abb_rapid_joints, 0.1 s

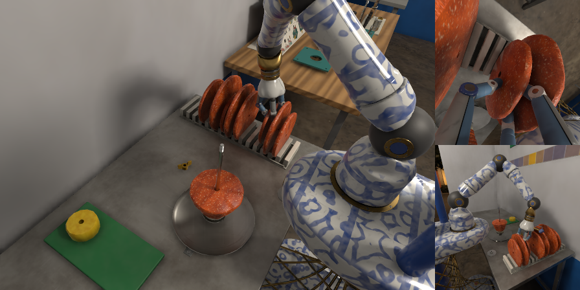R joints -3 48 -42 109 29 50 127, 377 -214 152, -27 0 -96, -96 1 27, 5, tips 0 -18 146, 6 4 146, -5 4 146. Torso joints 591. Base. Camera 173 558 767, 33 -62 -71, -85 -53 7
MoveAbsJ [-3.3,47.8,-42.0,109.4,28.8,50.2,126.8], vmax, fine, tool0;
g_MoveTo 4.7;
Set_thumb [0.0,-17.7,146.0];
Set_index [5.7,4.3,145.9];
Set_middle [-4.6,4.0,146.2];
Set_torso [591.2];
Set_base [0.0,0.0,0.0];

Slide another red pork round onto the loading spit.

MoveAbsJ [-6.4,43.4,-45.3,109.7,25.7,54.6,128.8], vmax, fine, tool0;
g_MoveTo 22.1;
Set_thumb [0.0,6.3,132.3];
Set_index [-21.7,-12.2,121.7];
Set_middle [22.9,-13.1,121.1];
